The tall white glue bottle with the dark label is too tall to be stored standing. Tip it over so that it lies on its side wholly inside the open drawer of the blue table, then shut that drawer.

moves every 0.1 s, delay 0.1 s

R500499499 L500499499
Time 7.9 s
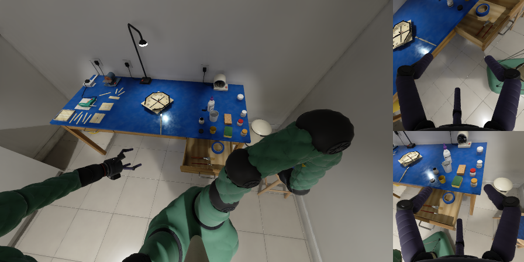C555 R592666337481543588586463536102e571560294 L414678326551563558581488442102e400570239

R499499502500499499500
R497500506500498498500
R494502517500496494500
R491505528499493490500
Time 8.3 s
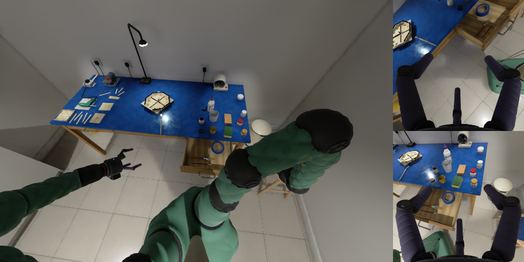C555 R591666339480543588585462538102e570560295 L414678326551563558581488442102e400570240

R487508540498489484500
R484510549497485480500 L500498499
R483511553497483478500
R483511553497482477500
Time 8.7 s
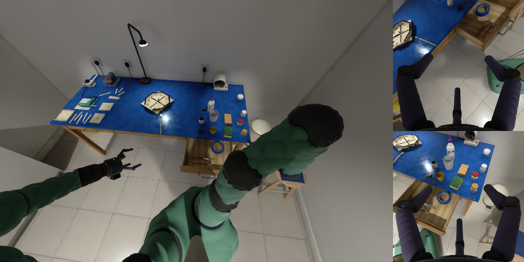C555 R587670353477549584570449550102e567560298 L413678326551563558581488442102e400570240

R484511551498481477500
R484510550498480476500
R485510548499479477500
R485509547499479477500
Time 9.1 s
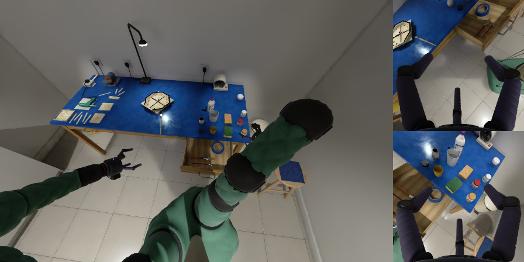C555 R581674372473559576540435564102e565560303 L414678326551563558581488442102e400570239

R485509546500478478500
R486508546500478479500
R486509545501477480500
R486508545502477480500
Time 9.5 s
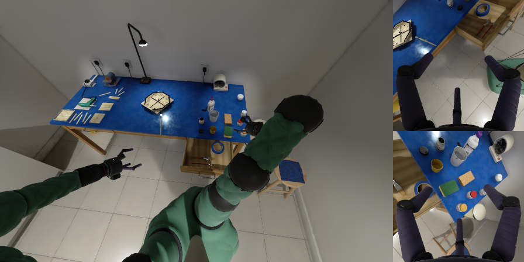C555 R576678388470567568505429571102e566563309 L414678326551563558581488442102e400570239

R486508544503477480500
R486508544504476481500
R486508544504476482500
R486508545505476482500
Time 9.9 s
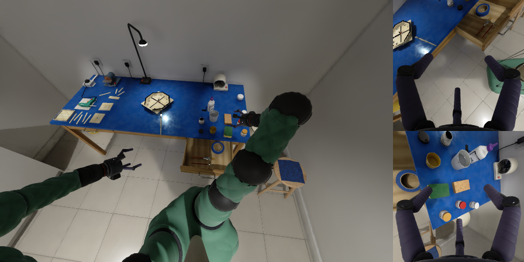C555 R571682404467572561468431565102e567568317 L414678326551563558581488442102e400570239

R486508546506476483500
R485508546507475483500
R485509546507475484500
R485509546508475485500
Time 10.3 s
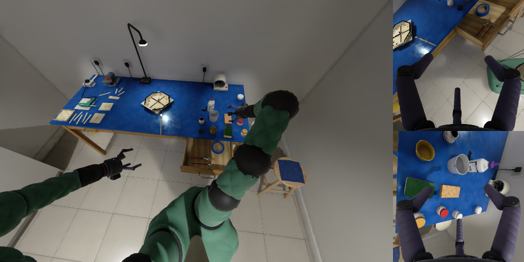C555 R566686420465575556438437546102e567575328 L414678326551563558581488442102e400570239

R484510547508475485500
R484511548509475486500
R482513549510475486500
R481515550510475487500
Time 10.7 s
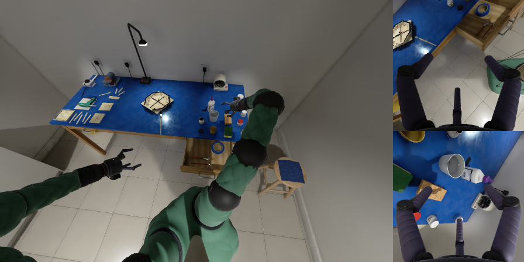C555 R560690437462577552417447518102e566585339 L414678326551563558581488442102e400570239

R479519551511475487500
R477523552511475487500
R477527547510478489500
R478528539508482491500
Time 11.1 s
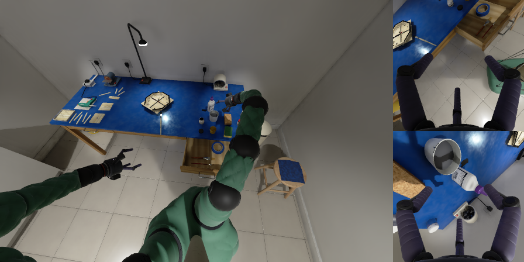C555 R553697455459577549409461485102e563601352 L414678326551563558581488442102e400570239

R482525527506489494500
R487518516
R493510508
R497503503501500500500
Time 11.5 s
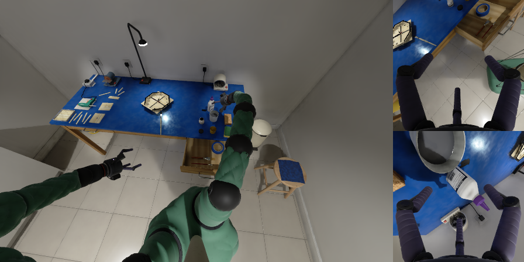C555 R547706465457577547410468471102e558617359 L414678325551563558581488442102e400570238

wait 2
R500498498
hold
R499499499
R497502501
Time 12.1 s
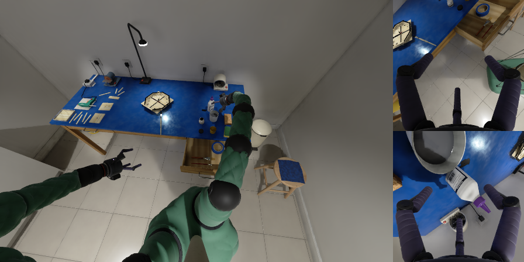C555 R547707466457577548410468471102e558619360 L414678326551563558581488442102e400570238

R494508505
R490514509
R487520512
R484526515
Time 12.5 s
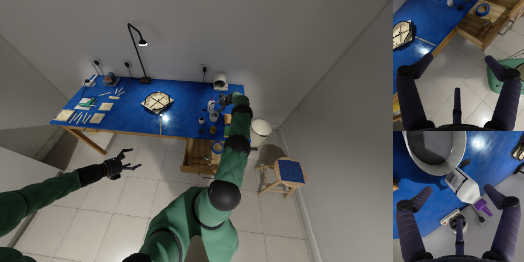C555 R545710468457577548410468471102e557623361 L414678326551563558581488442102e400570239

R485526515
R486523514
R489516510
R492511507
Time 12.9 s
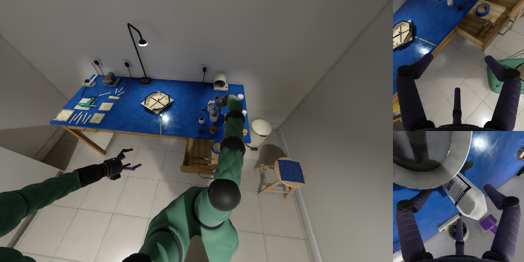C555 R540719473457577547410468471102e552638364 L414678325551563558581488442102e400570238

R495506504
R497503502
hold
R499499498
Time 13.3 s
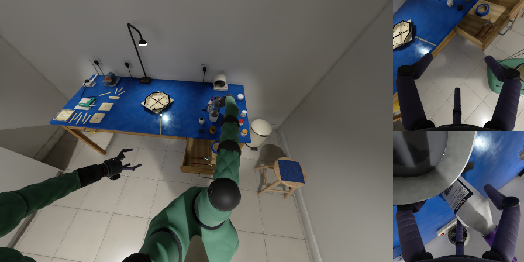C555 R538723476457577547410468471102e548649364 L414678325551563558581488442102e400570238

hold
R500497498501500500460
R500497497500500500460
R500497497500500500460
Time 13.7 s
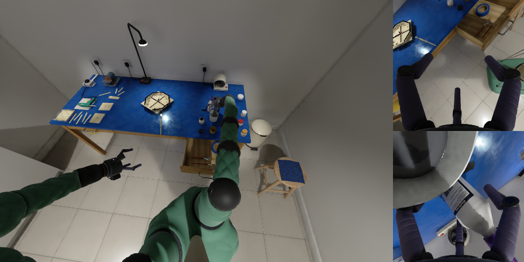C555 R538723476457577548410468471102e548650364 L414678325551563558581488442102e400570238

R500497497500500500460
R499497498500500500460
R499498497500500500460
R499498497500500500490
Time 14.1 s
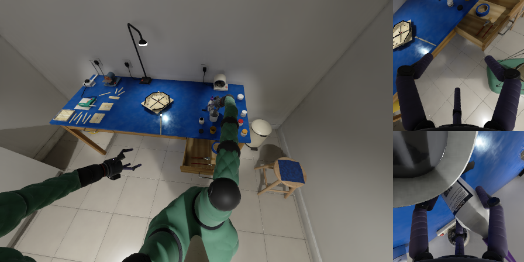C555 R538723476457577548410468471075e548650364 L414678326551563558581488442102e400570238

R499498497501500500490
R499498497500500500490
hold
R499498497500500500500
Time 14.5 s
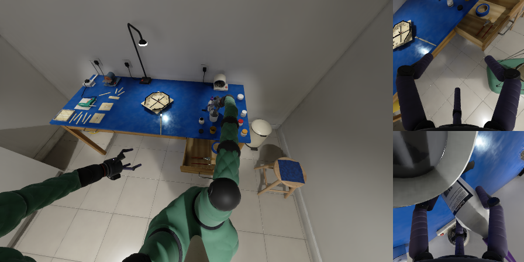C555 R538723476457577548410468471075e548650365 L414678326551563558581488442102e400570238

hold
hold
hold
R499493497
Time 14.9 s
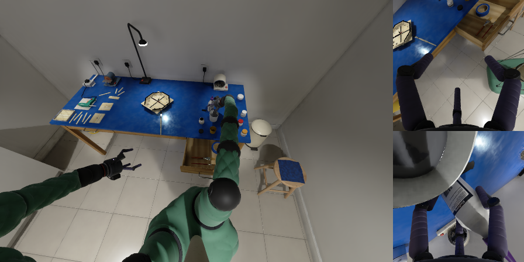C555 R538723476457577548410468471075e548649365 L414678326551563558581488442102e400570238

R499486496
R498472494500501501500
R498457492499504503500
R497447488495510508500
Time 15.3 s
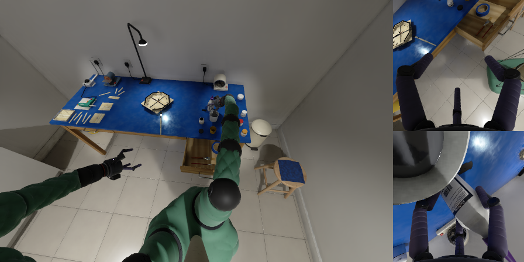C555 R537721475457577548410468471075e549643364 L414678325551563558581488442102e400570238

R495445483490516512500
R492448479488519515500
R490453475486521517500
R488460471486521517500
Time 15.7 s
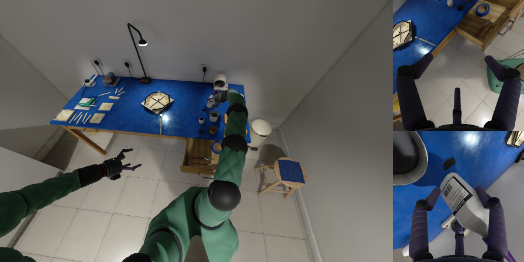C555 R536704471456576548411455489075e552620362 L414678325551563558581488442102e400570238

R487466467486521517500
R485473464486521517500
R485479462485521518500
R484486461485521518500
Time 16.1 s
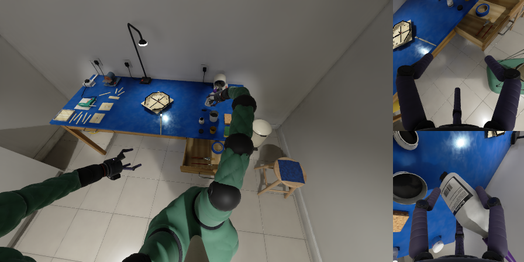C555 R532692461453574548423439519075e554602356 L414678325551563558581488442102e400570238

R484491461485521517500
R484495461485521517500
R485498461485521516500
R485500461484520516500
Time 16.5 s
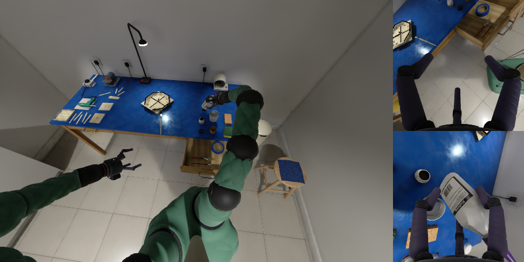C555 R526689448450573547446431549075e554591349 L414678326551563558581488442102e400570238

R485501462484520516500
R485502463484520517500
R485502463484520517500
R485502462484520516500
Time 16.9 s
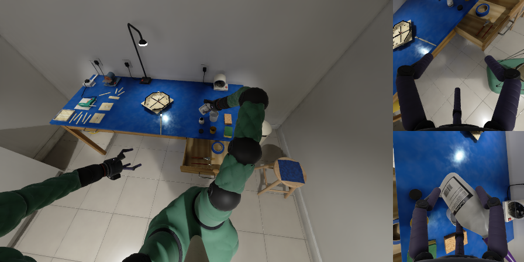C555 R521690435447571546475435572075e554585344 L414678326551563558581488442102e400570239

R485502462483520516500e500488492
R485502462483519516500e500490492
R485502462483519516500e500491493
R485503463483519516500
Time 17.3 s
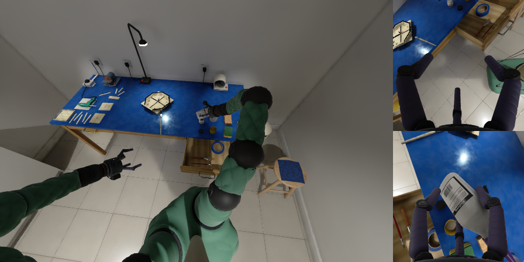C555 R516692423445570545506449586075e554580340 L414678326551563558581488442102e400570239

R485505462483519516500
R485509462482519516500
R486511463482519516500
R486515464482519515500
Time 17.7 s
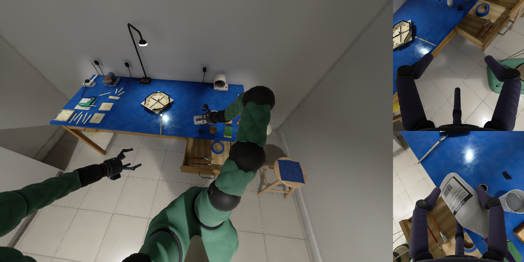C555 R511694410442568544534472590075e554578337 L414678326551563558581488442102e400570239

R486519465482519515500
R487525466482518515500
R488530468481518515500
R489535472481518515500
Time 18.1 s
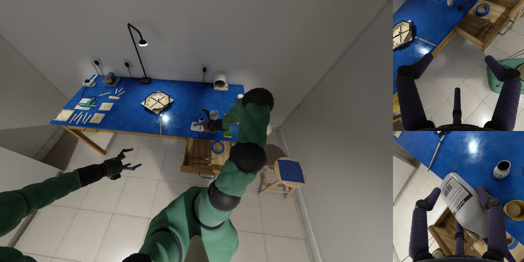C555 R506701398439567543557500582075e554581338 L414678326551563558581488442102e400570239

R491540475481518515500
R492547478483517514500
R494552482485514511500
R495552486490509507500
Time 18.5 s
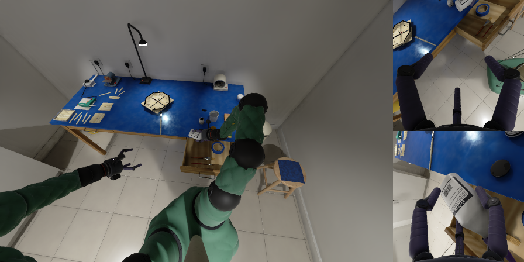C555 R502715390436565541571528565075e555592344 L414678326551563558581488442102e400570239

R497547490
R498535493
R499523495
R500511497
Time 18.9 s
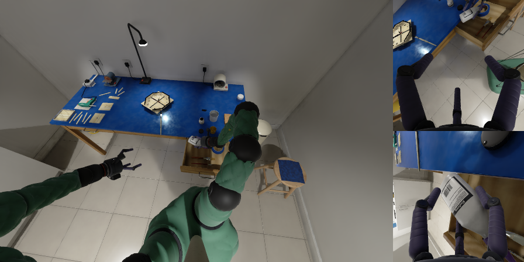C555 R501733386435564540573539556075e556608350 L414678326551563558581488442102e400570239

hold
hold
hold
hold
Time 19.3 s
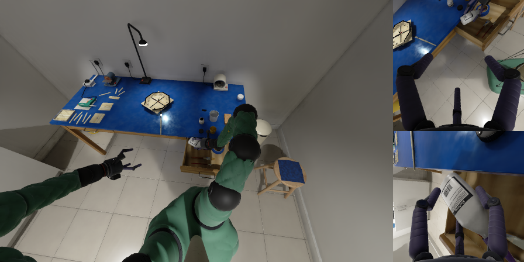C555 R501736386435564541573538556075e556612351 L414678326551563558581488442102e400570239

hold
R500496498
R500495498
hold
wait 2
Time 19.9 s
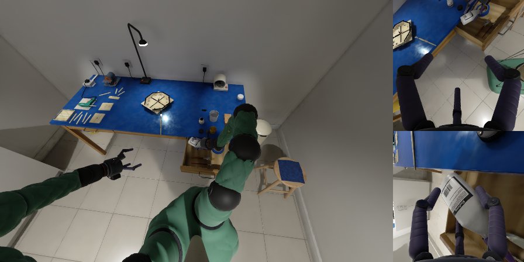C555 R501736385435564541573538556075e556611351 L414678326551563558581488442102e400570239

R501501498
R503504498
R506512497500501501500
R509519497
R509527496
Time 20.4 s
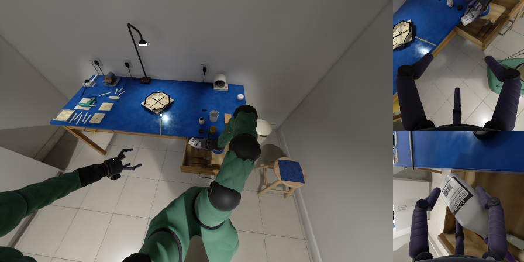C555 R502739385435564541573539556075e557613351 L414678326551563558581488442102e400570239

R509531497
R505531497
R503528498
R501522498
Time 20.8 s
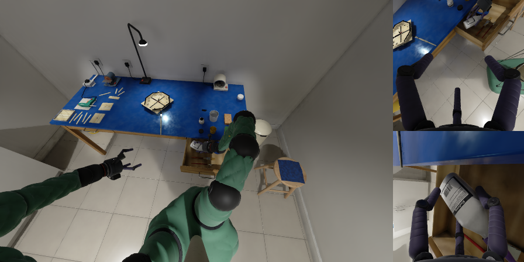C555 R504750384435564541573539556075e559624352 L414678326551563558581488442102e400570239

R500515499
R500510499
R500506499
R500504499
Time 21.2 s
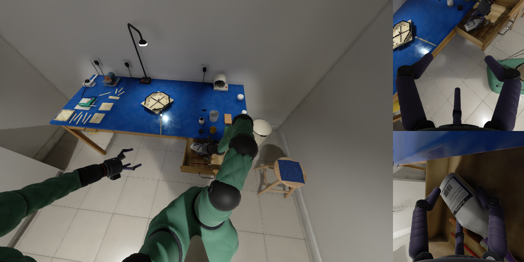C555 R505756384435564541573539556075e559631353 L414678326551563558581488442102e400570239

hold
R500500499
hold
hold
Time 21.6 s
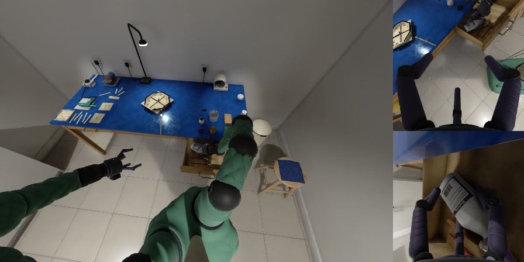C555 R504758384435564541573539556075e559632353 L414678326551563558581488442102e400570239

hold
R500498499500500500514
hold
hold
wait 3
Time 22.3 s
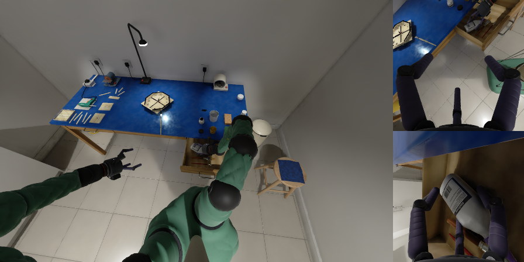C555 R504758385435564541573539556085e559633353 L414678326551563558581488442102e400570239

hold
R501497498
R501495498
R503492497
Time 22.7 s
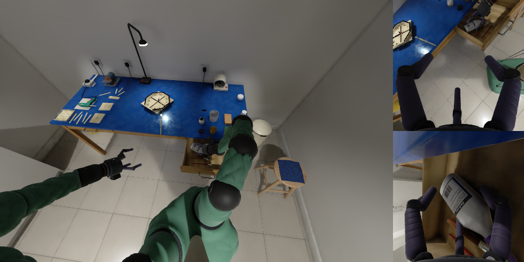C555 R505758385435564541573539555089e559633353 L414678326551563558581488442102e400570239

R504489495
R507483493
R510475491
R514460489
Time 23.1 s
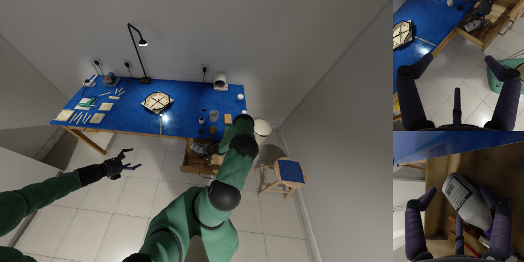C555 R506755383435564541574539555089e560629352 L414678326551563558581488442102e400570239

R517448485501500500487
R522446474502500499500e518447481
R526453461505500497463
R529467448508501493500
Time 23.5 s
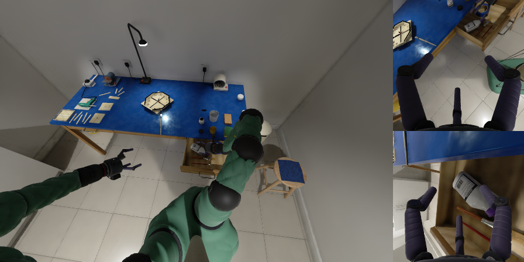C555 R512739378436564542574538556089e565614347 L414678326551563558581488442102e400570239

R530480440511501490460
R529490436512501487463
R529495434513501485462
R530497434512502484500
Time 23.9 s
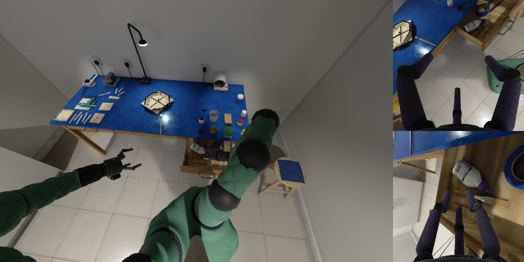C555 R522731360443565550578523558028e573605336 L414677326551563558581488442102e400570239

R530497434512502482482
R530497434511502481500
R530498434510501480500
R529501436508501481500
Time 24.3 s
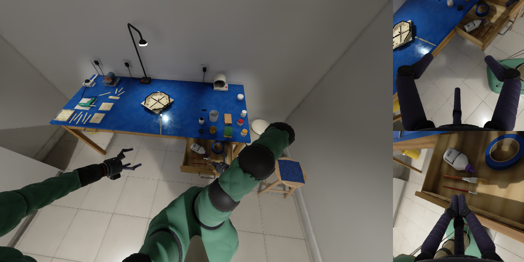C555 R533730337458567561582499558002e582607319 L414677326551563558581488442102e400570239

R528506439506501482500
R525521448505501483500
R521539458503501483500e517544450
R515555475502500487500
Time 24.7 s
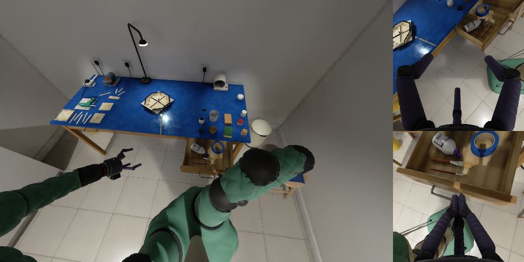C555 R543732317474569567580476556002e592612296 L414677326551563558581488442102e400570240

R508563491500500491500
R505557509500500495500
R503543521
R503525524
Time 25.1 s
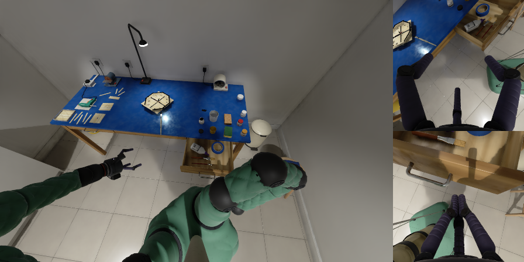C555 R546753312482570569576465555002e593634291 L413678326551563558581488442102e400570240

R502512521
R501503512
R500500505
hold
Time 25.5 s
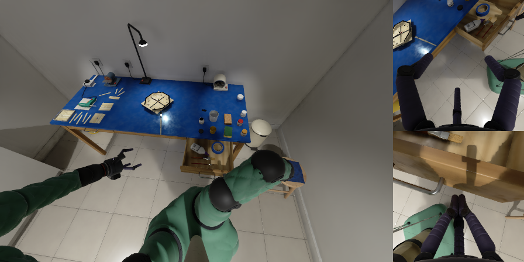C555 R547760320483571569576465555002e591639299 L414678326551563558581488442102e400570239

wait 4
R501499499
hold
hold
hold
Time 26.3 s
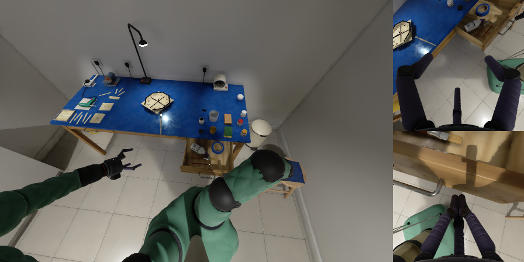C555 R547760320483571569576464555002e590639300 L414678326551563558581488442102e400570240

R501499502
R501499506
R502499514
R502499521
R504499531
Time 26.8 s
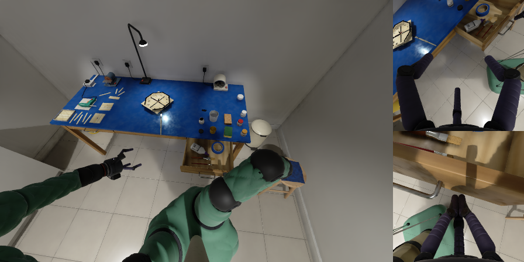C555 R548760322483571569576465555002e590639302 L414678326551563558581488442102e400570240

R505498539
R507498549
R507498554
R507498557
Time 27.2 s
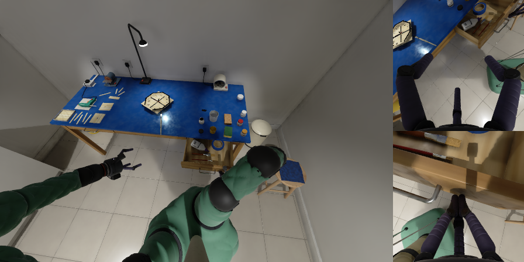C555 R549760334483571568576465555002e585636313 L414678326551563558581488442102e400570240

R507498558
R507498558
R507498557
R507498557
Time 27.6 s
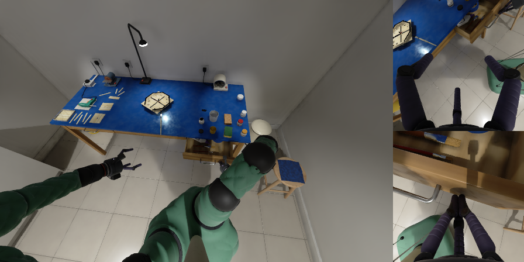C555 R551760354483571569576465555002e579632325 L414678326551563558581488442102e400570239

R507498557
R507498557
R506498556
R506497554
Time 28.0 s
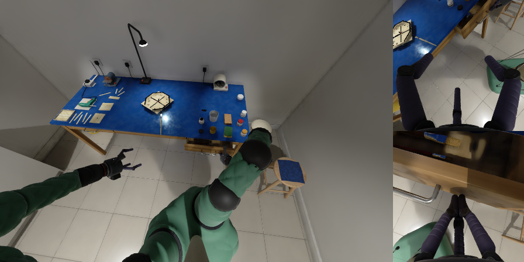C555 R554760374483571569576465555002e574630333 L414678326551563558581488442102e400570239

R505497548
R504497537
R503498525
R502498514
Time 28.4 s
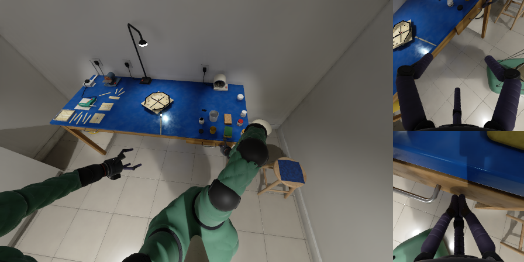C555 R555760391483571569576465555002e571630339 L414678326551563558581488442102e400570239

R501498508
R501498505
hold
hold
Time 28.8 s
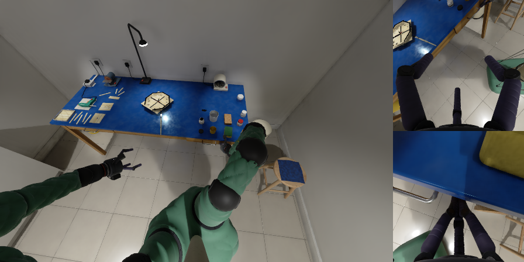C555 R556760396483571569576465555002e570631340 L414678326551563558581488442102e400570239

hold
R500498500
R500498501
hold
R500498502
R500498502
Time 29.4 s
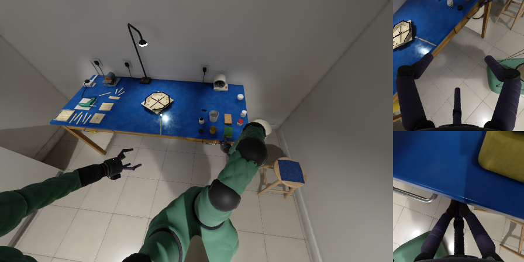C555 R556760396483571569576465555002e570631340 L414678326551563558581488442102e400570239

R501498502
R501498502
R501498502
R501498502
